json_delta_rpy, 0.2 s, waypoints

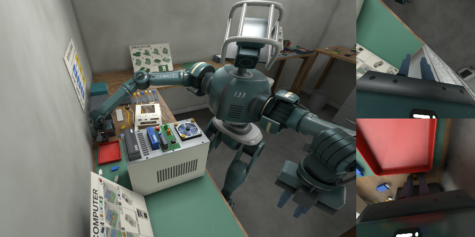R 548 -484 18, -6 -20 -98, 96 -29 0, 16. L 400 390 326, 0 0 -100, -14 99 0, 27. Base. Camera 754 350 759, -55 -57 -60, -73 68 2

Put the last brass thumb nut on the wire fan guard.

{"right": {"position": {"x": -2.0, "y": 3.0, "z": 32.3}, "rotation": {"roll": 0.0, "pitch": -0.1, "yaw": 0.0}, "grip": 0.07}, "left": {"position": {"x": -0.3, "y": 0.1, "z": 0.1}, "rotation": {"roll": 0.1, "pitch": -0.2, "yaw": 0.4}}}
